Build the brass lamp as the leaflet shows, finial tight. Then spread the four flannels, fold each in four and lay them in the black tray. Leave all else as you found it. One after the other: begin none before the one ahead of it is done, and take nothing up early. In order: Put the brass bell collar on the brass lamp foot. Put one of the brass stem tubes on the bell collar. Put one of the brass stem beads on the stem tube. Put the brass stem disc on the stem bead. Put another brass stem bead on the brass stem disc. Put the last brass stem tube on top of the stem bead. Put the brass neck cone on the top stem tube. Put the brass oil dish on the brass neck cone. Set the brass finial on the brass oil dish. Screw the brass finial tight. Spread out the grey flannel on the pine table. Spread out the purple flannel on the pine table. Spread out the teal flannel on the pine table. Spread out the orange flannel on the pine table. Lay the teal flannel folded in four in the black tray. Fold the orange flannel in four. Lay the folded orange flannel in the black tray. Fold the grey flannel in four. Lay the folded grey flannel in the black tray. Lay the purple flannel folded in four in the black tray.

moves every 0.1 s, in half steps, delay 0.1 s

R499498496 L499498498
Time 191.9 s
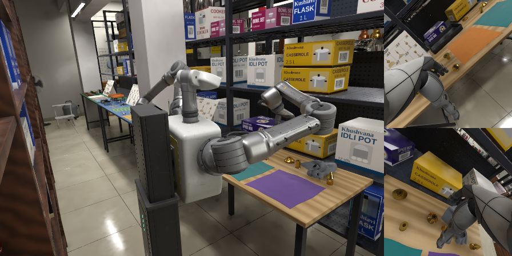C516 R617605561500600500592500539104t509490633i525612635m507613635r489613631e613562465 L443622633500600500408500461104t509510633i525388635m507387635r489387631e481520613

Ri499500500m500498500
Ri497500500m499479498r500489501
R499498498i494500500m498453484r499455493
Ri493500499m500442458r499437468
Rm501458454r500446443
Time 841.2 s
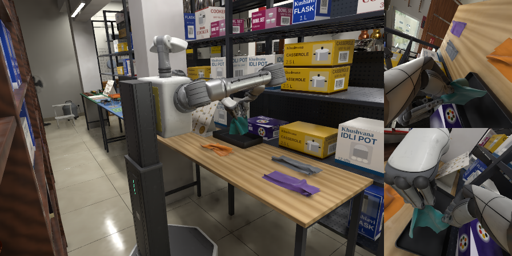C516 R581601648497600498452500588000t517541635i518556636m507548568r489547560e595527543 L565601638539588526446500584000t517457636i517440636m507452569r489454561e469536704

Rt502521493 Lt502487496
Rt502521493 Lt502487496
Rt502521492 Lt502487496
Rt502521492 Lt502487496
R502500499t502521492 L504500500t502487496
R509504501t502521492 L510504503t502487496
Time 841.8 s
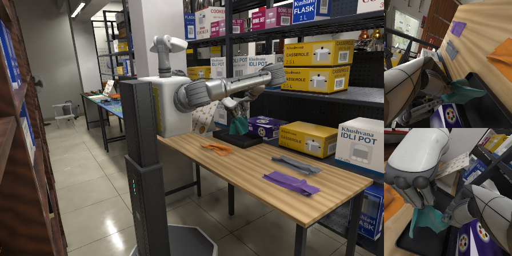C516 R581601648497600498452500588000t517541635i518556636m507548568r489547560e595527544 L565601638539588526446500584000t517457636i517440636m507452569r489454561e470536704

R517510504500502500500t502521492 L517510504t502487496
R522512506500504500500t502521492 L522514506t502487496
R523514508t502521493 L522514506t502487496
R522514506500502500500t502521493 L522514506t502487496
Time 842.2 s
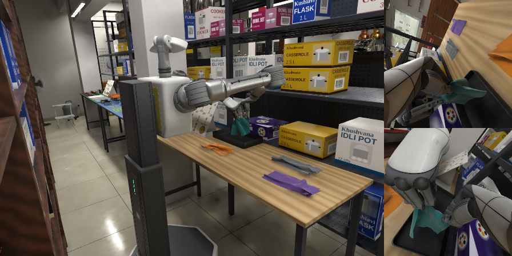C516 R585604650496600498453500588000t517541635i518556636m507548568r489547560e595531545 L569604640539588525446500584000t517457636i517440636m507452569r489454561e472537703

R517518506501504497500t502521492 L517518506t502487496
R513520506t502521492 L510522504t502487496
R506524504t502521492 L505524502t502487496
R501528502500500500500t502521492 L501526502t502487496
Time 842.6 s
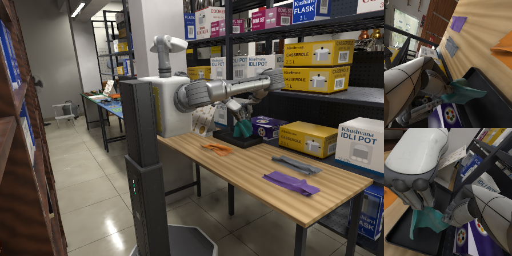C516 R589608652497600499455500589000t517541635i518556636m507548568r489547560e594535547 L573608642539588526446500584000t517457636i517440636m507452569r489454561e474541703

R498530501t502521492e496520517 L498528501t502487496
R496528501t502521492 L496530501t502487496
R495526504t502521493 L495528504t502487496
R493526505t502521493 L494526507t502487496
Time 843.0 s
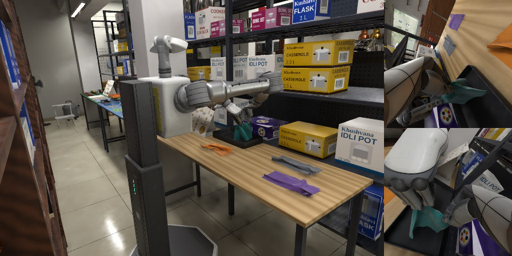C516 R588615653497600498455500589000t517541635i518556636m507548568r489547560e594538549 L573615643539588526446500584000t517457636i517440636m507452569r489454561e474546703

R490522508t502521493 L491522510t502487496
R488516513t502521492 L488516513t502487496
R484512519t502521492 L486512519t502487496
R483510522t502521492 L484510524t502487496
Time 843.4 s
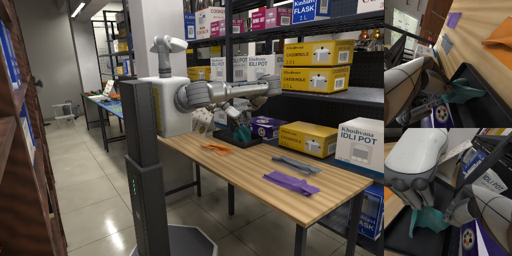C516 R587620656497600498455500589000t517541635i518556636m507548568r489547560e592542553 L571620645539588525446500584000t517457636i517440636m507452569r489454561e470549704

R484508524t502521492 L482508524t502487496
R484508524t502521492 L483508522t502487496
R483508522t502521492e485512527 L484510524t502487496
R483508522t502521492e484512530 L485510521t502487496
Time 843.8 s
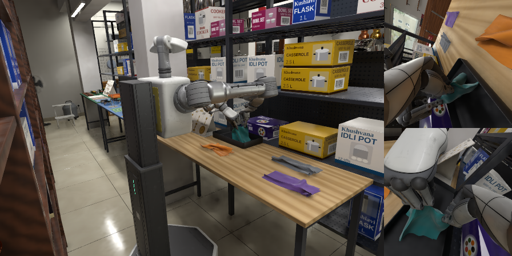C516 R583622661497600498455500589000t517541635i518556636m507548568r489547560e589544559 L567622651540588525446500584000t517457636i517440636m507452569r489454561e465549706

R481510523t502521492e482512531 L483510522t502487496
R483510522t502521493 L483510522t502487496
R483510522t502521493 L485512521t502487496
R487512520t502521493 L485514523t502487496
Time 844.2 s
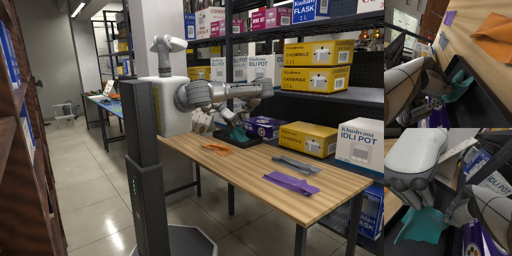C516 R580625667497600498455500589000t517541635i518556636m507548568r489547560e586546565 L564625657540588526446500584000t517457636i517440636m507452569r489454561e460548707

R485512521t502521492 L485512523t502487496
R485512521t502521492 L487512520t502487496
R487510516t502521492 L487510516t502487496
R489506511t502521492 L490508513t502487496
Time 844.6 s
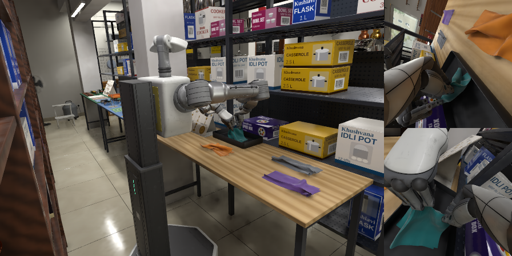C516 R577628672497600498455500589000t517541635i518556636m507548568r489547560e582549570 L561628662540588525446500584000t517457636i517440636m507452569r489454561e457548707

R495502504t502521492 Lt502487496
Rt502521492 L497500499t502487496
Rt502521492 Lt502487496
Rt502521493 Lt502487496
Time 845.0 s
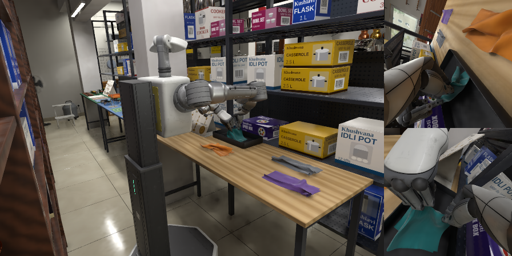C516 R576629674497600498455500589000t517541635i518556636m507548568r489547560e582550570 L560629664539588525446500584000t517457636i517440636m507452569r489454561e456548707

Rt502521493 Lt502487496
R496500501t502521492 L498500501t502487496
R491504506t502521492 L493504505t502487496
R488510509t502521492 L489510511t502487496
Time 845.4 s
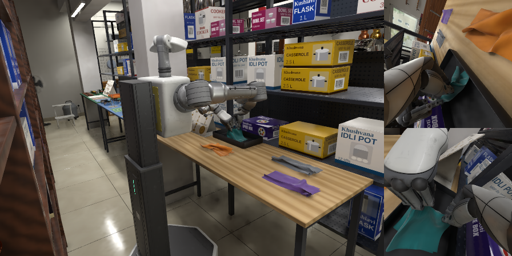C516 R575630675497600498455500589000t517541635i518556636m507548568r489547560e581551571 L560630664539588526446500584000t517457636i517440636m507452569r489454561e455548708

R486512514t502521492 L487512516t502487496
R483514517502500499500t502521492 L486514519499500503500t502487496
R483514517t502521492 L486516519t502487496
R485516517501500497500t502521493 L487516516t502487496
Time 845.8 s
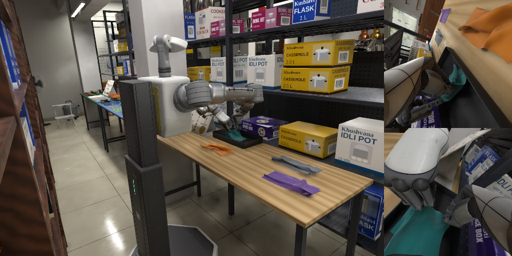C516 R572633679497600499455500589000t517541635i518556636m507548568r489547560e577554576 L557633669538589525446500584000t517457636i517440636m507452569r489454561e453548708

R485514517t502521493 L485514517t502487496
R483514517t502521492e471514529 L485514517t502487496
R485514517t502521492 L483516517t502487496
R485514517t502521492 L484516519t502487496
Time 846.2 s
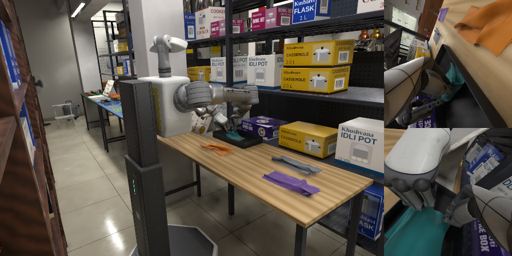C516 R569637684498600499455500589000t517541635i518556636m507548568r489547560e572557581 L553637673538589525446500584000t517457636i517440636m507452569r489454561e450548708

R485514517t502521492 L486514519t502487496
R485514517t502521492 L485514517t502487496
R484514515t502521492 L485514517t502487496
R485510512t502521493 L488512513t502487496
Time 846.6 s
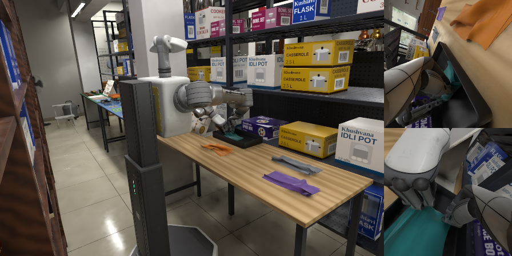C516 R566641688498600499455500589000t517541635i518556636m507548568r489547560e566561586 L550641678538589525446500584000t517457636i517440636m507452569r489454561e448548709

R488506509t502521493 L491508510t502487496
R494502502t502521493 L495504504t502487496
Rt502521492 L497500499t502487496
Rt502521492 Lt502487496
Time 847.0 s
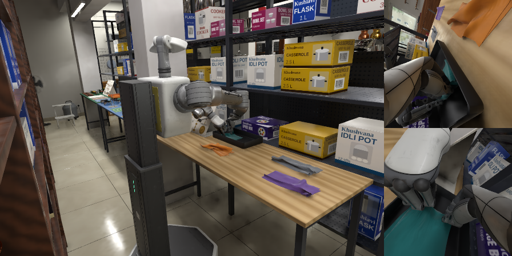C516 R565642690498600499455500589000t517541635i518556636m507548568r489547560e562563588 L549642680538589525446500584000t517457636i517440636m507452569r489454561e447548709

Rt502521492 Lt502487496
Rt502521492 Lt502487496
Rt502521492 Lt502487496
Rt502521492 Lt502487496
R498496494t502521492 Lt502487496
Rt502521493 Lt502487496
Rt502521493 Lt502487496
Rt502521492 Lt502487496
Rt502521492 Lt502487496
Rt502519493i503481492m500500501 Lt501488496i501508497
R497496497t500508496i501493497m500499504r500498504 L499498498t500498498i500500498m500501503r500501503
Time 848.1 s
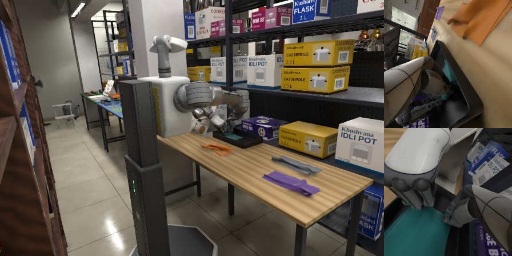C516 R565642690498600499455500589000t517541635i519556636m507548568r489547560e563563588 L549642680538589525446500584000t517457636i517440636m507452569r489454561e447548709

Rt499493499i498511500m500499509r500499507 L497498499t498511499i499489500m500501504r500503507
R495496498t498485499i496520500m500501508r500497509 L496498501t497517499i499485500m499501509r500502509
R494496500t497484500i497520499m500500507r500499506 L496498501t497517499i499485500
R494496500t498489500i498512499m500499504r500498505 L496498501t498510500i499492500m500500505r500500504
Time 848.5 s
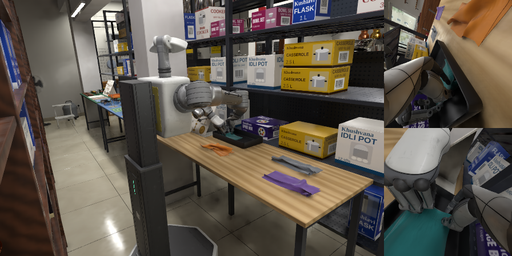C516 R564642691498600499455500589016t515529634i517573636m507548577r489544569e562563589 L549642681538589525446500584015t515471634i517427636m507453577r489457570e447548709

R494496500t499496500i499503499m500499503 L494498502t500503500i500498500m500500502
R494496500i500499500 L494498502m500500502
R494496500t500501500 L496498501
R496494500 L496498501
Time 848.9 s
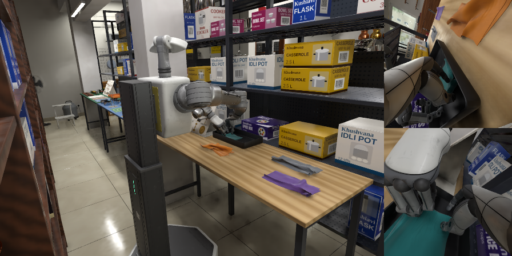C516 R563642692498600499455500589020t514525634i516576635m507547580r489543572e560563590 L548642682538589525446500584019t514474634i517424636m507453580r489457572e447547709

R496496500
R495496498 L497496499
L497496499
L497498499
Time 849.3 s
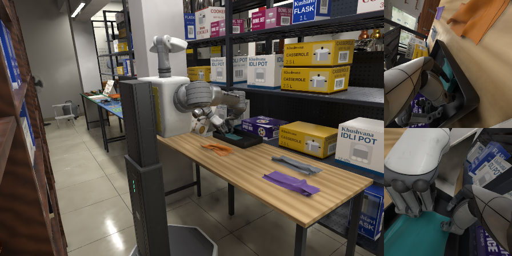C516 R563642693498600499455500589019t515526634i516576635m507547580r489543572e558563591 L548642682538589525446500584019t514474634i517424636m507453580r489457572e446546709

hold
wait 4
R497496493
hold
hold
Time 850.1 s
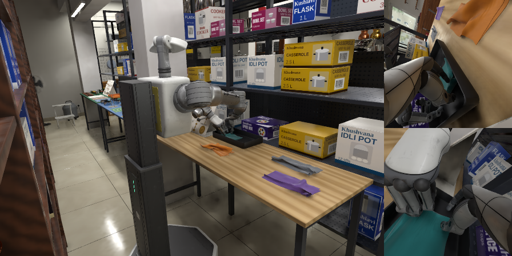C516 R563642692498600499455500589019t515526634i516576635m507547580r489543572e559563591 L547642683538589525446500584019t514474634i517424636m507453580r489457572e446546709

hold
R496488495 L499490496
R496480495 L499482496
R498470494 L499472496
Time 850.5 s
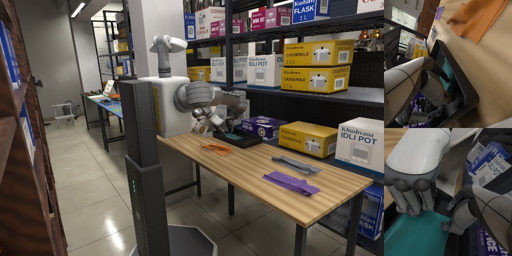C516 R563641693498600499455500589019t515526634i516576635m507547580r489543572e560562590 L547641682538589525446500584019t514474634i517424636m507453580r489457572e446544709

R500464494 L499466496
R499462492e511474496 L500462496
R498462490 L501464491
R501462487 L502466488
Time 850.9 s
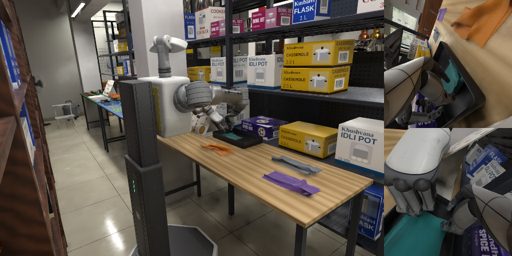C516 R563634692498600499455500589019t515526634i516576635m507547580r489543572e564556588 L548634682539589525446500584019t514474634i517424636m507453580r489457572e446538709

R502464482 L502468484
R503466480 L505466481
R505468479 L505468479
R503474481 L503474481
